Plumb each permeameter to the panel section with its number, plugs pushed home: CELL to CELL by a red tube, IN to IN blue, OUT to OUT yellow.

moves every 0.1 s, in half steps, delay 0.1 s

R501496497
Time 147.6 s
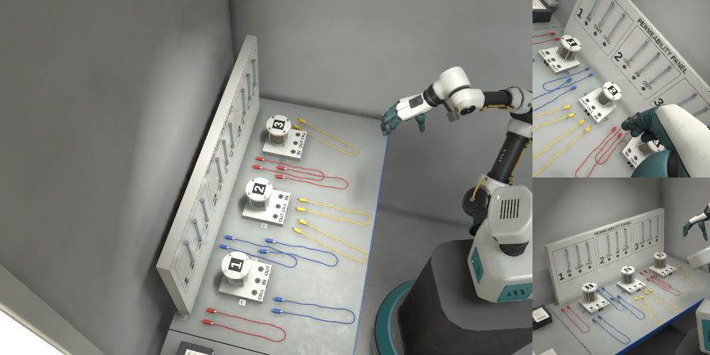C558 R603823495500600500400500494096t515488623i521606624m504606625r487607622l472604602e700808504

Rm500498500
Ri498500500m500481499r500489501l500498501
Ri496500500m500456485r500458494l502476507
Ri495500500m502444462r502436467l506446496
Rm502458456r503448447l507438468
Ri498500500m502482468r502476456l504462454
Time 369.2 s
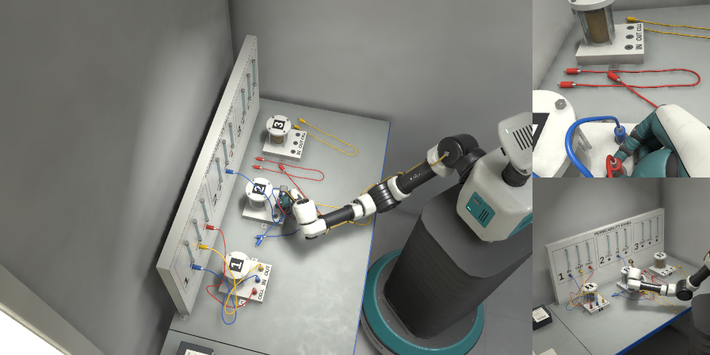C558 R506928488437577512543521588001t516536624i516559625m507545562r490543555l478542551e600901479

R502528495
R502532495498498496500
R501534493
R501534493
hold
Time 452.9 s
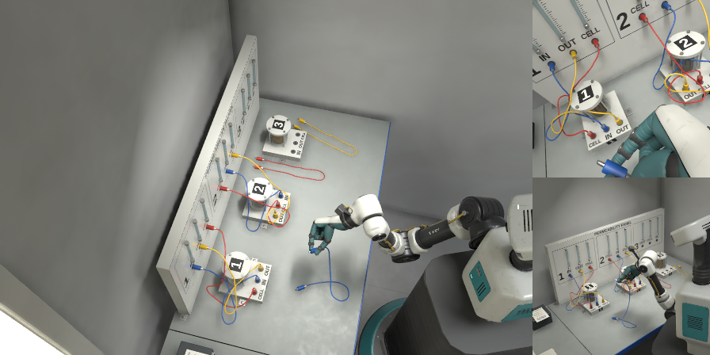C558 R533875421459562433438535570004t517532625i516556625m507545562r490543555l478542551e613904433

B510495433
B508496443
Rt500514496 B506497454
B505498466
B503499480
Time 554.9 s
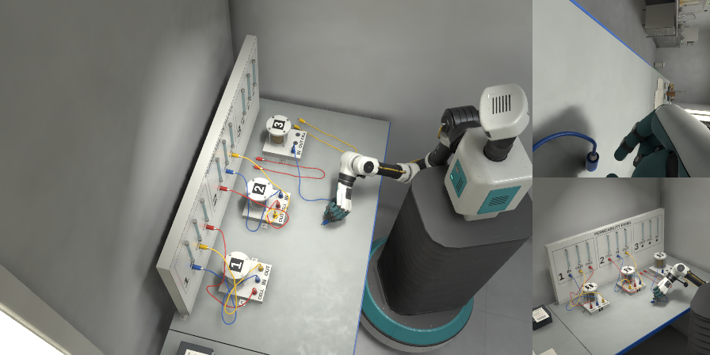C558 R553930475437573476536500407009t515531624i516565625m507544574r490540566l479539560e649914513

R498526492507502479500
R499526498506500488500
R502522499503500496500
R502514499
hold
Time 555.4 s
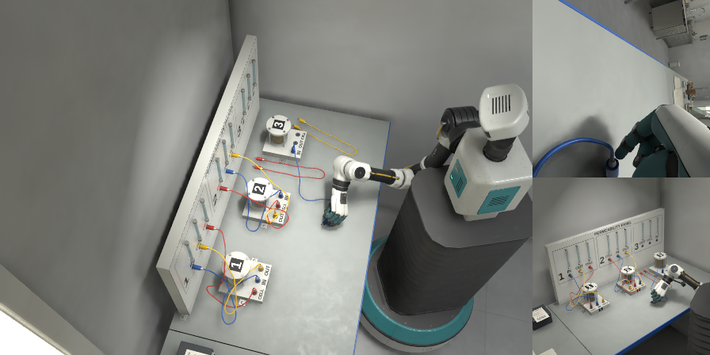C558 R553936474447582480536500407013t515527624i515566626m507543574r490540566l479539560e643914506

hold
hold
Rt500504501i500494500
hold
Rt500505500i500493499
Rt500506500i501493500
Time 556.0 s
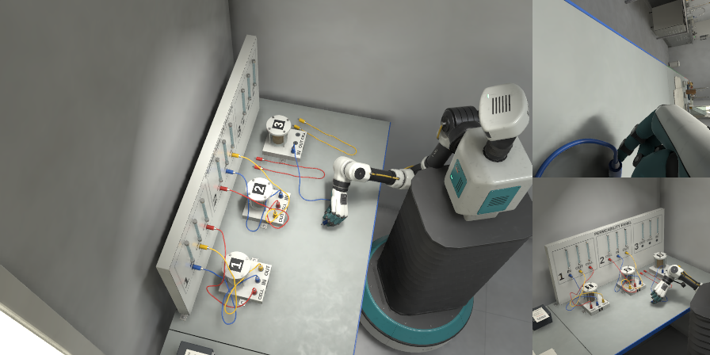C558 R553937474446582480535501407007t515530625i515561626m507543574r490540566l479539560e643914506

Rt500506500i501494500
Rt501505499i501496499
Rt502515494i503485493m500500498r500501498l500500498
Rt503525489i504476488m500500497r500500497l501500497
Rt503527488i505473487m500500497
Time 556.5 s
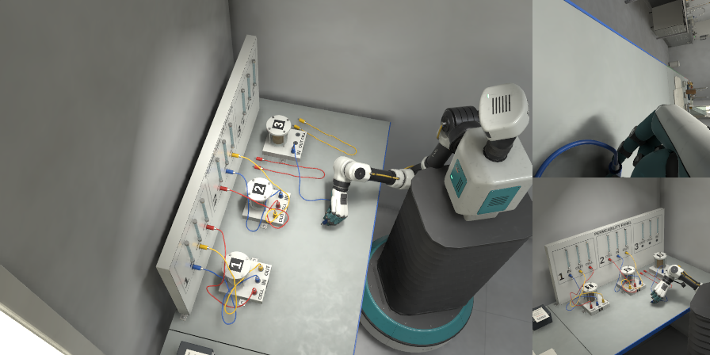C558 R553937474446582480535501407002t515533624i517558625m507543573r490540565l479539559e643914506

Rt503528488m500500497r500500497l501501497
Rt504527489i504473487m500500497r500500497
Ri505473487m500500497r500500497l500500498
Rm500500497r500500497l500500498
hold
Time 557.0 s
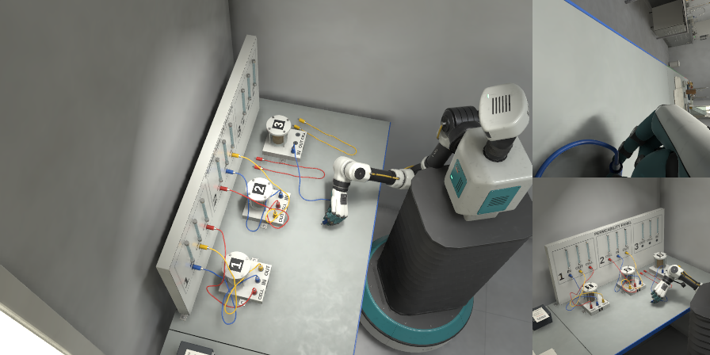C558 R553937474446582480535501407001t515534624i516557625m507544568r490540561l479540555e643914506

Rm500500497r500501497l500501498
hold
R501492497m500500497l500501498
R501484497m500501498r499501498
R501468502
R500450509503500501500
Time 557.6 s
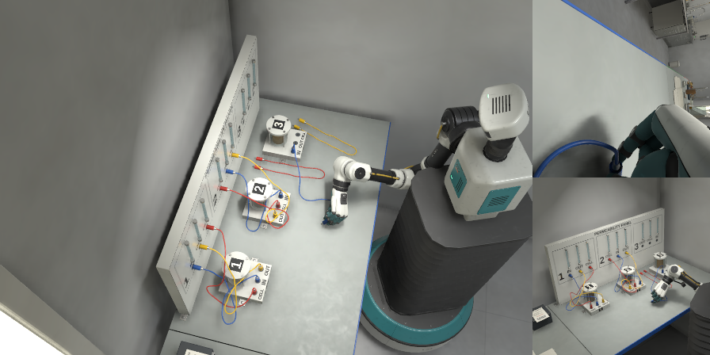C558 R553936474446582480535501407001t515534624i516557625m507544564r490541557l479541552e643914506

R497432526506502504500m500501499r500502499l500501499
R491418546510504506500
R484414568513506509500
R476416585519506511500
R468422595519508513500
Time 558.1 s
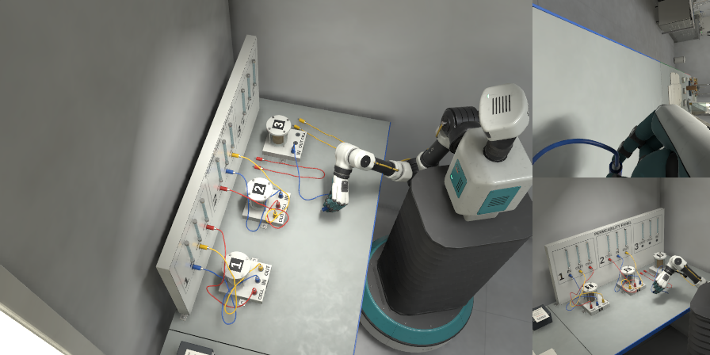C558 R551921482443581486533507406002t515534624i516557625m507545563r490543556l478542551e637913514

R464428601519508513500
R459434604519510513500
R457440605519510513500
R454448607520510515500
R450454608520510515500
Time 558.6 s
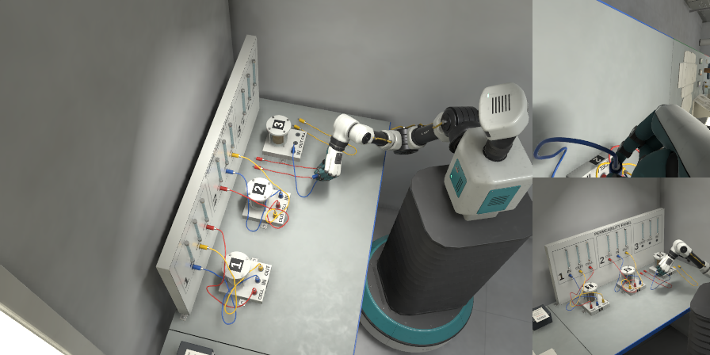C558 R542904508435576503525525406002t515534624i516557625m507545563r490543556l478542551e628902545

R448460609520512515500
R445466611519514513500
R445472611518514514500
R443476612518514514500
R443480612518512514500
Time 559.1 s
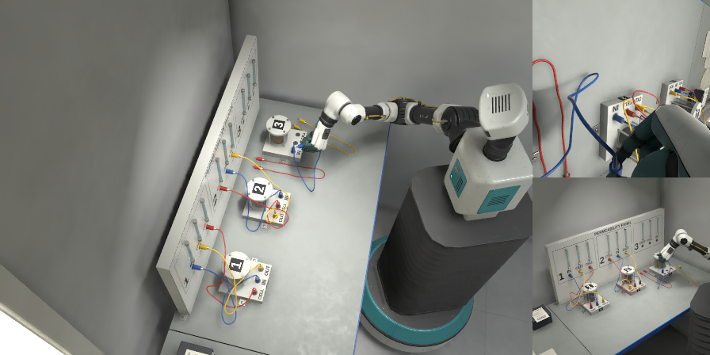C558 R529895535428567521512542410002t515534624i516557625m507545563r490543556l478542551e626885566

R443486612518514514500t505527489
R443490612518514514500
R442494615519514515500
R441498613518514514500
R441504613518516514500
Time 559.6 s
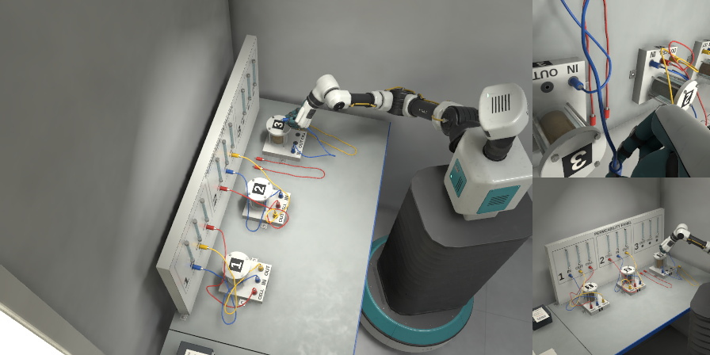C558 R514892564425554538497555416002t516534624i516557625m507545563r490543556l478542551e622878570

R440508606515516513500
R440512597515514513500
R441512580511510510500
R442508555508506507500
R452502530
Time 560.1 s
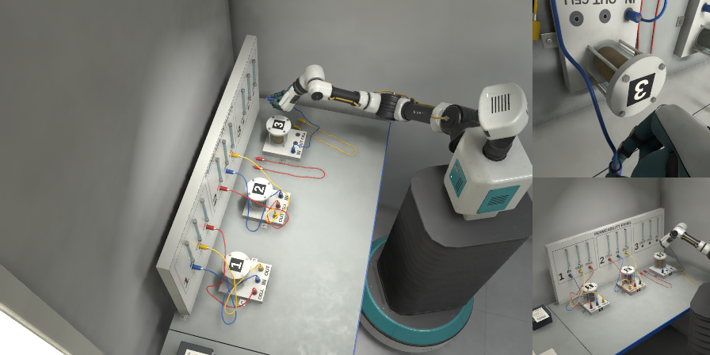C558 R499894590425542552482563424002t516534624i516557625m507545563r490543556l478542551e611878563

R463498511503502501500
R480498501
hold
R501496497
hold
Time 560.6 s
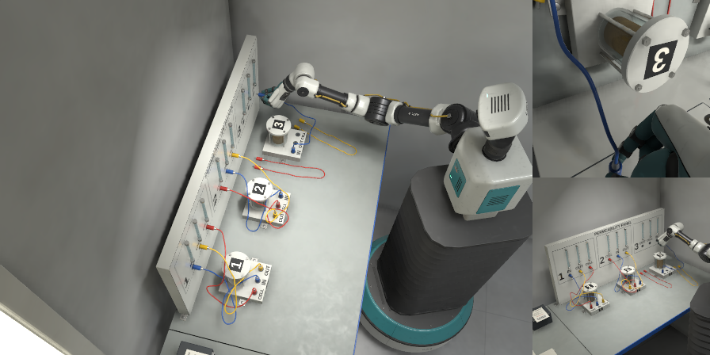C558 R491895594426540554480564426002t516534624i516557625m507545563r490543556l478542551e601875556

hold
hold
hold
hold
R505494496
hold
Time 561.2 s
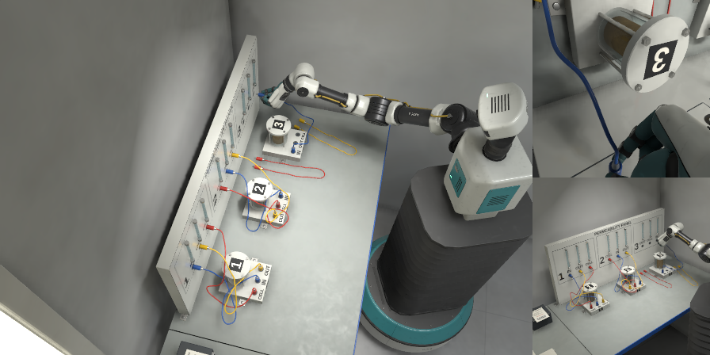C558 R491895594426540554480564426002t516534624i516557625m507545563r490543556l478542551e601875556

R504494498
hold
hold
R496494500499498498500t504528488i505472486
R491494500498498496500t504529487i505471485
R488494499
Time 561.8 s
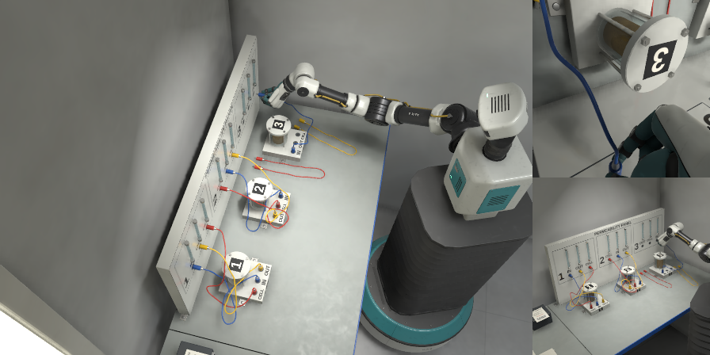C558 R491895594426540554481564426002t516534624i516557625m507545563r490543556l478542551e601875556

R491496500501500497500
R494494501
hold
R499496498
R498496501
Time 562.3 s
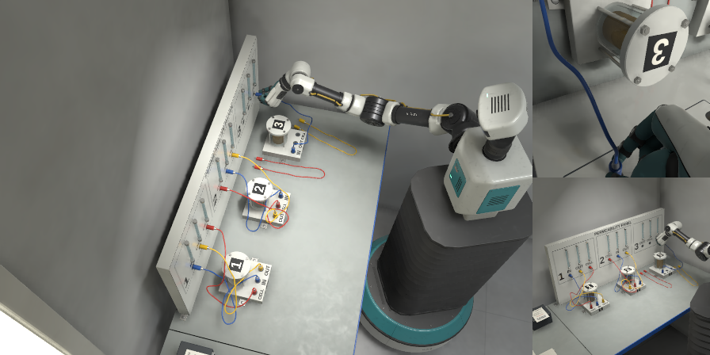C558 R488895595426542553483564425002t516534624i517558625m507545563r490543556l478542551e596872553

hold
R497494499
R496494500
hold
R496496500
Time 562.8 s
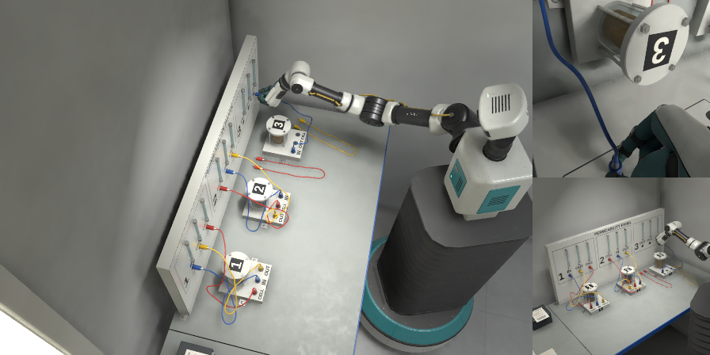C558 R488895595427542553483564425002t516535624i517558625m507545563r490543556l478542551e595871553

R494494501
R492494502
R490494503
R490494503
R488494503
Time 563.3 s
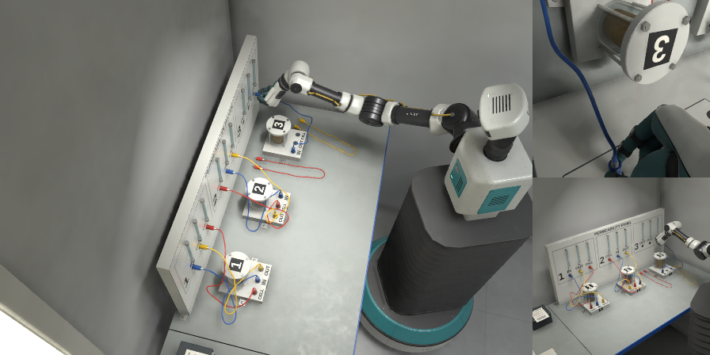C558 R487895595427542553483564425002t517535624i517558625m507545563r490543556l478542551e594870552

R488492503
hold
hold
Rt501527488
hold
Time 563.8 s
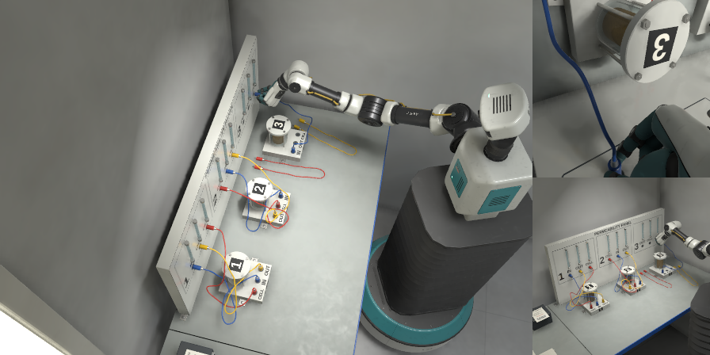C558 R487895595427543553483564425002t518535624i517558625m507545563r490543556l478542551e593869551

hold
R487492502i505470484
R485490501500502504500
R483490502t501529487i505471485
R484490503
hold
R484492503
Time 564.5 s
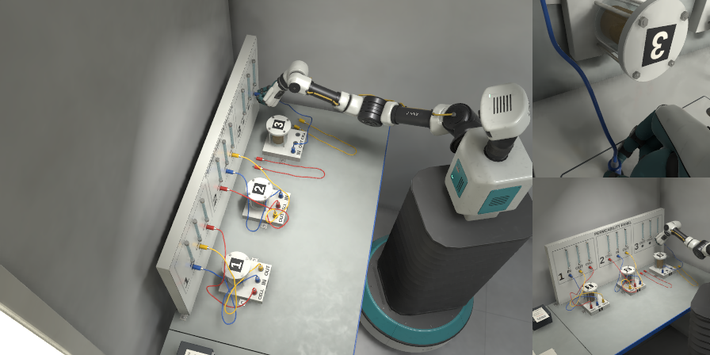C558 R487895595427543553482564425002t518535624i516557625m507545563r490543556l478542551e593869551

hold
hold
hold
R490492503t500515495i503485494
R498494501502500504500t499500500i500499500
R505496502503498505500t500498500i500502500
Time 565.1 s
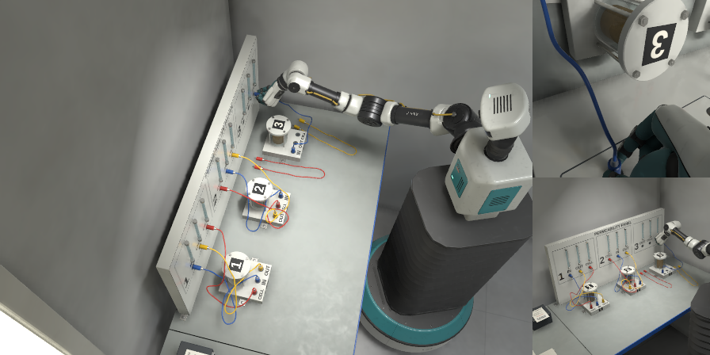C558 R486894595427542553482564425002t519535624i516558625m507545563r490543556l478542551e592868551

R513498500503494507500t499496500i498503500
R522496496503488512500t499491500i499509500m500500502r500499502l500499501
R529496495502486514500t497491500i499510499m500498506r500496503l501497503
R531496494503484516500t497494500i500507500m500499504r500499505l500499504
R526498494502484514500t497499500i500502500m499499507r500499504l500499503
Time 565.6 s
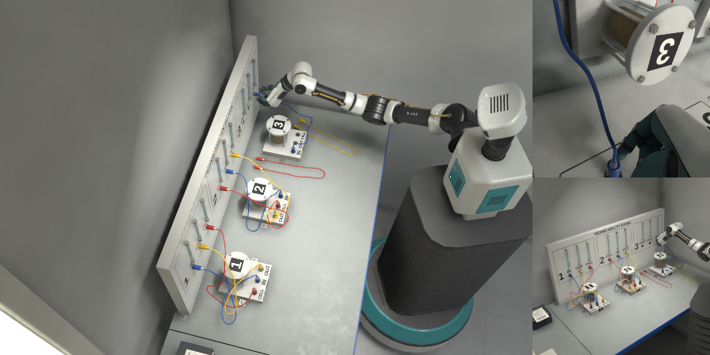C558 R489895595421536550482564425014t518526624i515567625m507545565r490542557l478541552e601874557

R517498494503488510500m499500506r500501505l501499506
Rm500500502r500499505
Rm500500502r500499504
R502496499m500500502r500500502
Rr500500501
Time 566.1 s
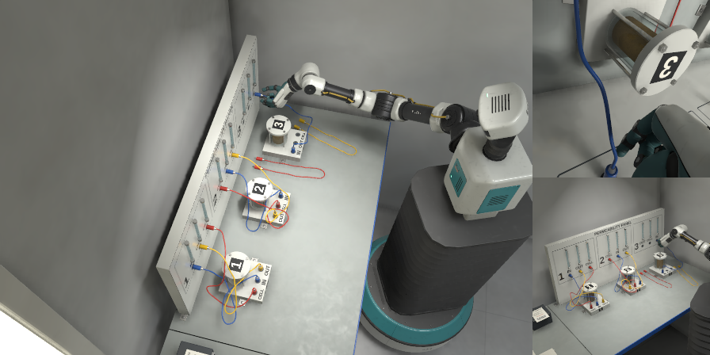C558 R492895594415530544484564425016t515525624i515569625m506544571r490540565l479539559e608876562

Rt500502500i500498500
R502500499t500506499i500493499m500500499r500500499l500501499
Rt499509500i500490500m500500501r500500501l500501500
Rt500501500i500497500
Rt500504499i500496499m500500499r500500499l500500499
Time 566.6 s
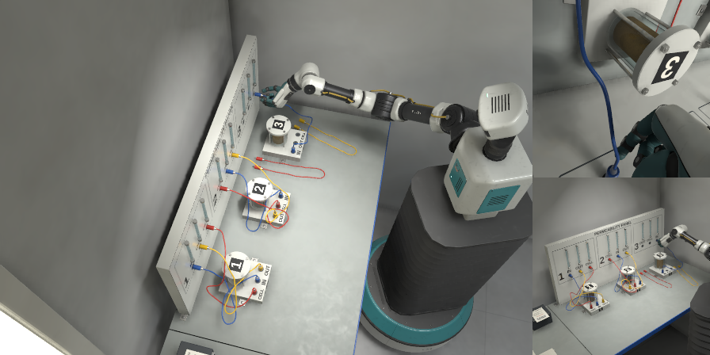C558 R492895594415530544484564425008t515530624i516563625m506543573r490540565l479539559e608876562

Rt500502500i500495500m500500501r499500500l500499501
Rt500502501i500497501r499500500
Rt500501501i500497501m500500501r500500501l500500501
Rt500503500
Ri501496499
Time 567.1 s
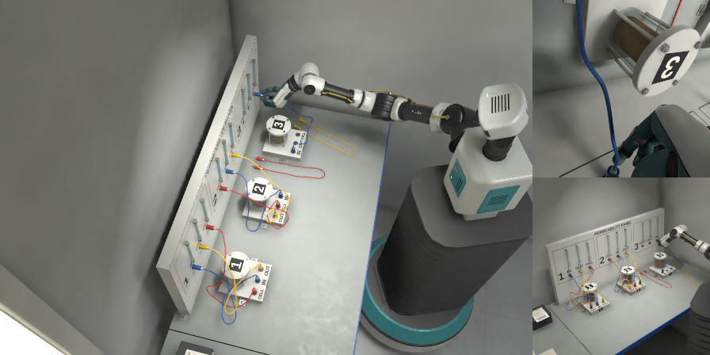C558 R492895594415530544484564425003t515533624i516558626m506543575r490540566l478539560e608876562

Rt500507498i501492497m500500498r500500498l501500498
Rt500501500i500498499m500500499r500500499l501500500
R501494497t501505499i501495499m500500498r500500499l500500499
R497492499t500507498i501493498m500500497r500500497l500500497
R495490498l501500497
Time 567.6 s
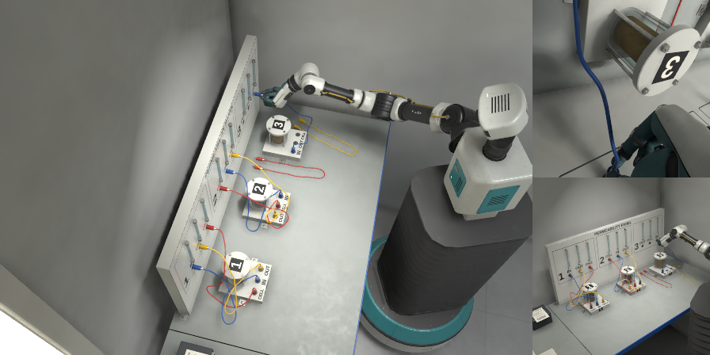C558 R491895594415530544484564425000t516536624i516554625m506543573r490540565l479539559e608876562

R491492500t500507498i501492498m500500497r500500497
R489492501t500506498i501493498m500500497r500500497l501501498
R487494502m500500497l500500498
R486494502t500505499i501494498m500500497r500500497l500500498
R481494502t500504499i501496499m500500497r500501498l500501498
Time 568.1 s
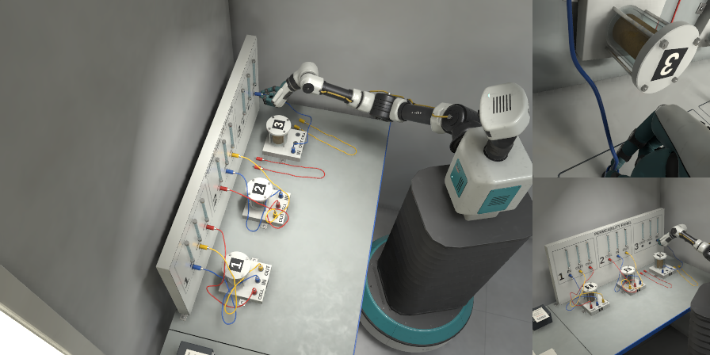C558 R491895594415530544484564425000t516536624i516553625m506544568r490540560l479540554e606875561

R479494503t499504499i500497499m500500499l500501499
R478494504t499504499i500498499m500500501r500501501l500501501
R476494505t499503500i500499500m500500502l500500502
Rt499505499i500499500m500500503r500500502
Rt499509498i500495499m500500501
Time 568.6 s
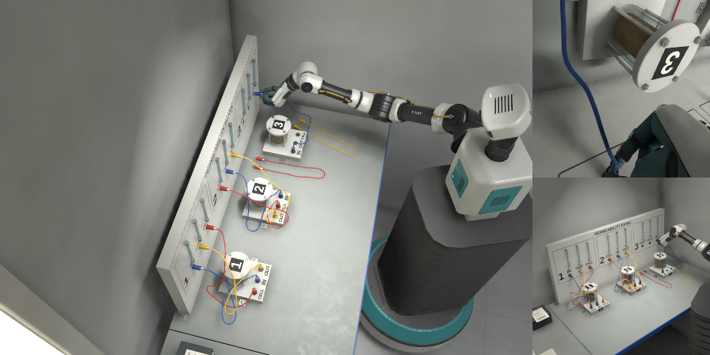C558 R490895595416531544484564425000t517534625i517552625m506544567r490541560l479541554e604874559

Rt499508498i500496499m500500499r499501499l500500499
Rt499507498i500498499
Rt499505499i500499500
R476494501i500501500m500500501r500500501l501500501
R476494496t499506499i500499500m500500502
hold
R476496496t498507498l500499501
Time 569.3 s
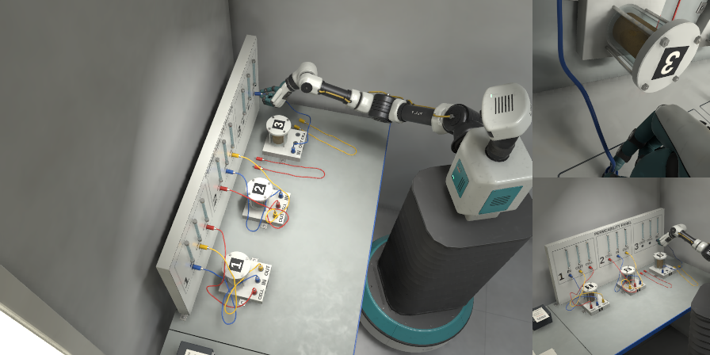C558 R490895594416531544484564425000t517533625i517551624m506544568r490542560l479541555e603874559

R476494501i500499500
R477492502t498507498
Rt498508498
R478494500t498511497i500497499m500500499r500500499l501501499
Rm500500498r500500498l501501498
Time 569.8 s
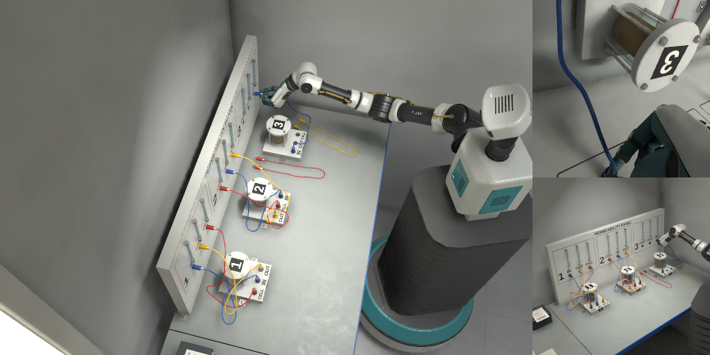C558 R490895594416531544484564425000t517532625i517550624m506544569r490542561l478540556e603874559

Rm500500497
hold
hold
R477496498
R476498496
R475498494
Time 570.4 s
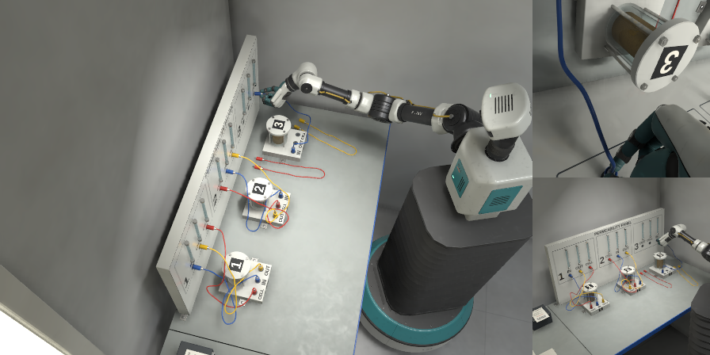C558 R490895594416531544484564425000t517532625i517550624m506544566r490541559l479540554e603875559

hold
R477496498
R486494502
hold
R485496501
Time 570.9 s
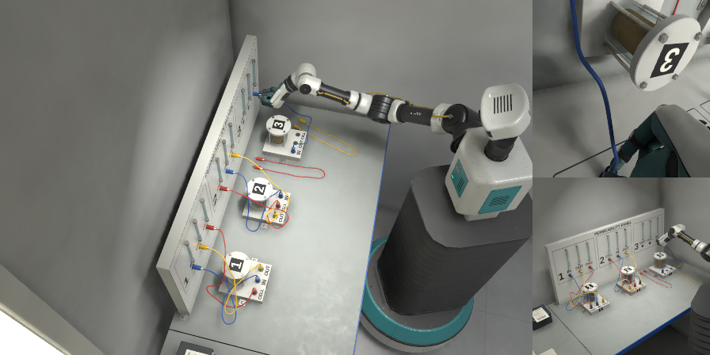C558 R489895594416531544484564425000t518534624i517552625m506544566r490541559l479540554e603875558

R484496499
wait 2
R487496500t498507498i501497499
R490496498t497501499i499504500m500500502r500500502l500500502
R498496496t497494500i498513501m500498504r500500504l500500503
R510494493t497492500i498515501m500500507r500499504l500499503
R531490485t497491501i499514501r500500502
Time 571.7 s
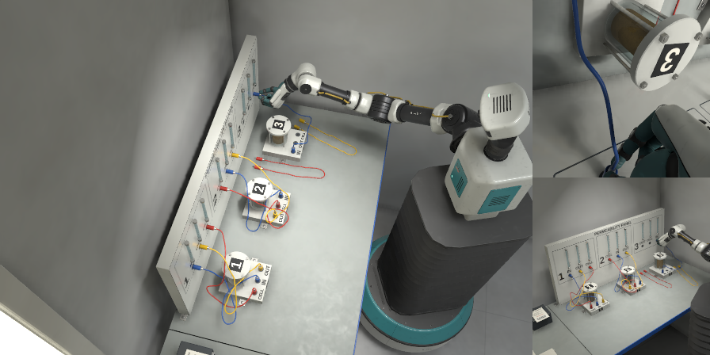C558 R489895594415530544483564425002t518533624i516556625m506543568r490541561l478540555e604875559

R551484478i499506500m500501504r500500502l500500502
R555482476t500498500i500502500r500500502l500500502
R544486481t500501500r500500502
R523492489
Rr500499501l501500501
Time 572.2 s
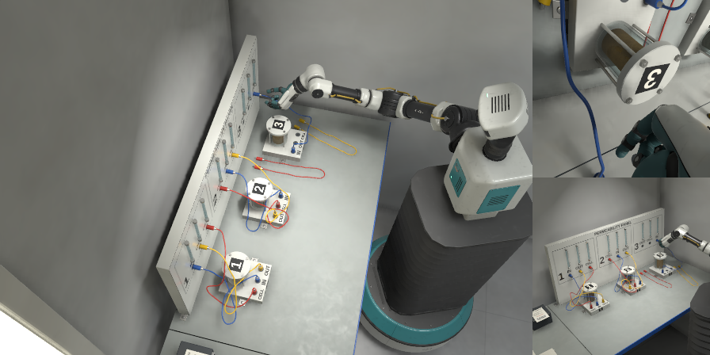C558 R497893590415530544484564425016t515525625i515568626m507543574r490541565l478540559e616877567

hold
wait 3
Rl500499500
R504496498
hold
hold
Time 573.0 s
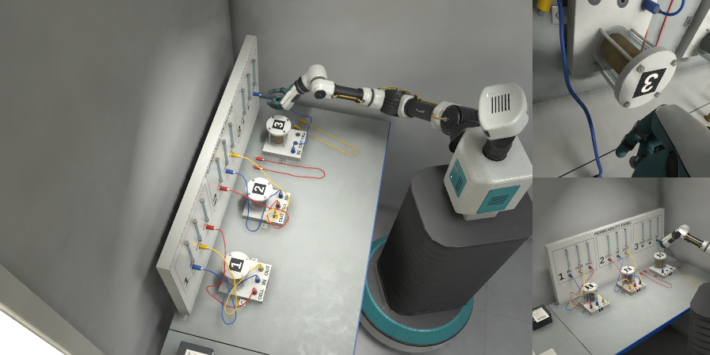C558 R498893589415530544484564425015t515526625i515568626m507543574r490540566l479539559e617877568

hold
R508486498t500501500i500498500
R513476496
R520458495
R525450492
R523452493
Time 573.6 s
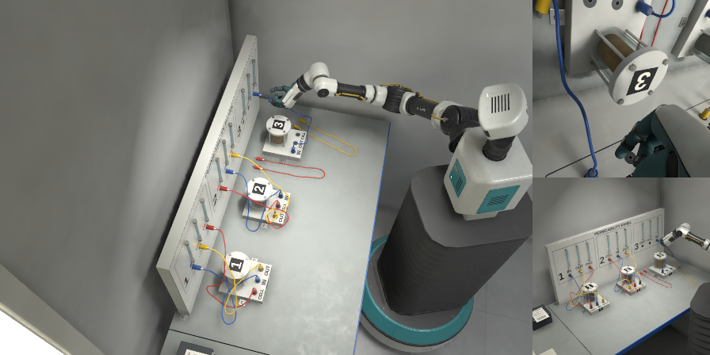C558 R501888589415530544484564425013t515527625i515567626m507543574r490540566l479539559e619875571

R519464493
hold
hold
R501496497
hold
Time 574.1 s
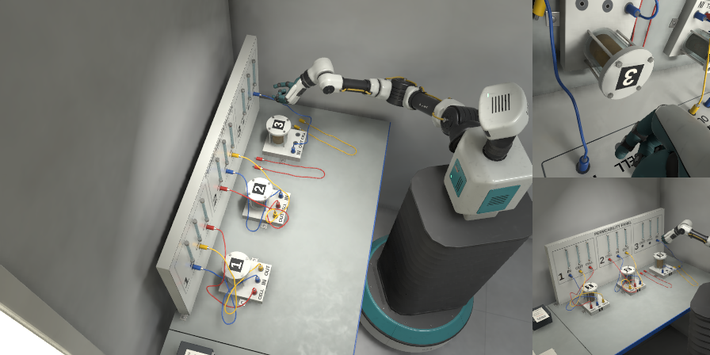C558 R503883588415530544484564425013t515527625i515567626m507543574r490540566l479539559e623870575

hold
R504496498 B501504495
B504515482
B509530463
B514543447
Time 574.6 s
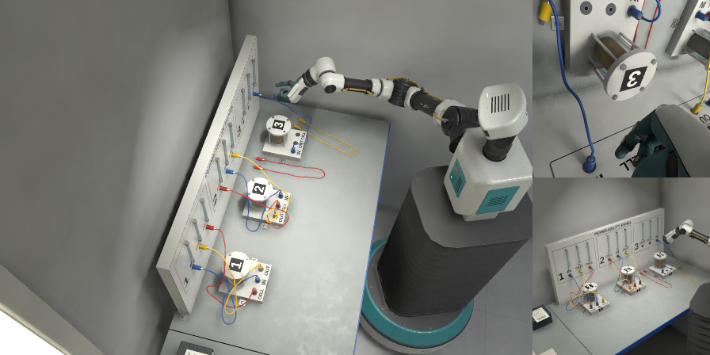C558 R507883591417530547481564425013t515527625i515567626m507543574r490540566l479539559e624870574

B517550438
B517550437
B514544444
B510533458
B505517477
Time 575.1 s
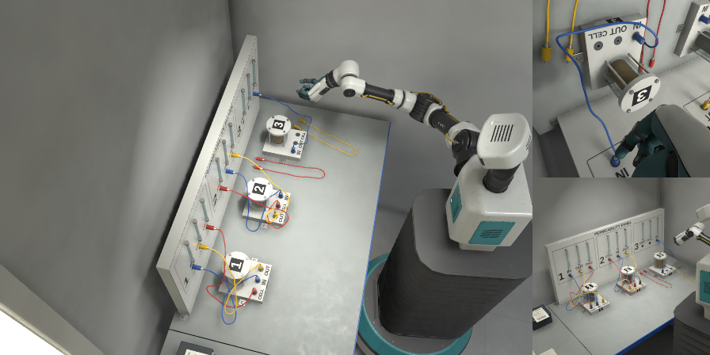C558 R530882594428530563467564431013t515527625i515567626m507543574r490540566l479539559e642870556

hold
hold
hold
hold
hold
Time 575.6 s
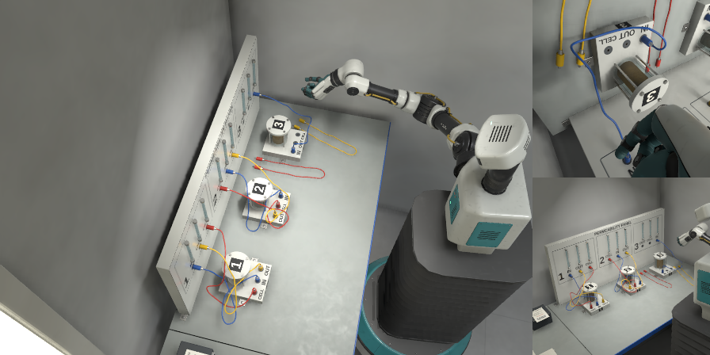C558 R534883598430530564465564431013t515527625i515567626m507543574r490540566l479539559e645870553

hold
hold
hold
hold
hold
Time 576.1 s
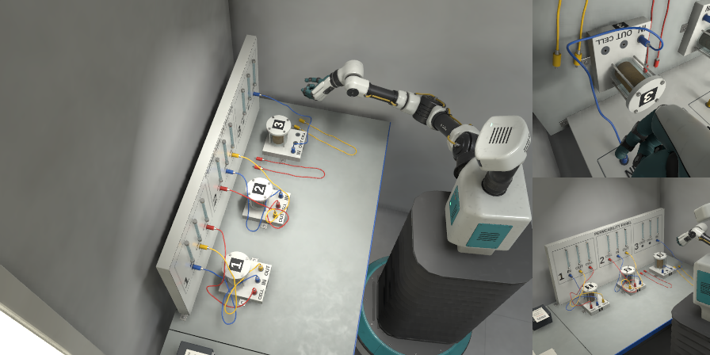C558 R533883596429530564465564432013t515527625i515567626m507543574r490540566l479539559e645870553

R505512496492502502500
R505532493482504504500
R510564493467508509500
R514588491455512513500
R518608491446516513500
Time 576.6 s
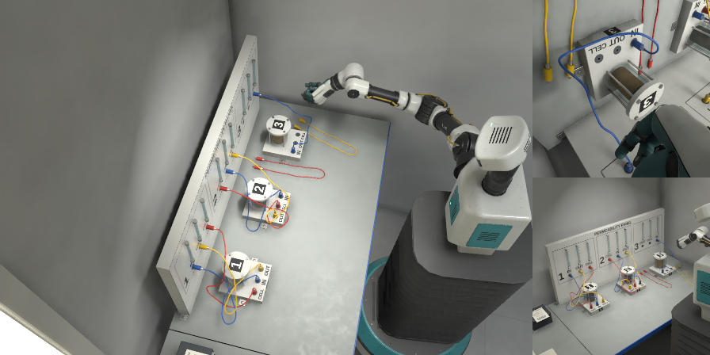C558 R534892595430537562460552424013t515527625i515567626m507543574r490540566l479539559e647871553

R517614490443516514500
R517614490441514515500
R515604490447514514500
R514582491459512511500
R509554491472508507500
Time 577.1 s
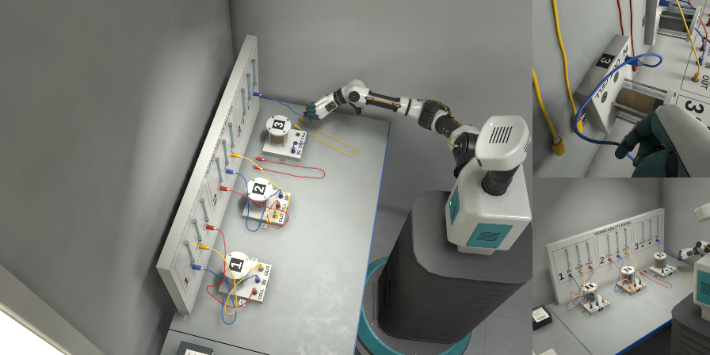C558 R538919593432554550446509416013t515527625i515567626m507543574r490540566l479539559e650875551

R505524493487502504500
R502504495495500503500
R501496497
hold
hold
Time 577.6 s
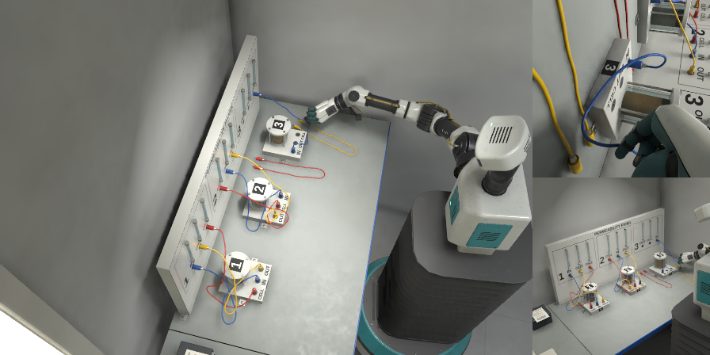C558 R539925593432557546444500417013t515527625i515567626m507543574r490540566l479539559e649877549

R498504501
R495514504499500498500
R489528510
R485538514
R484542512
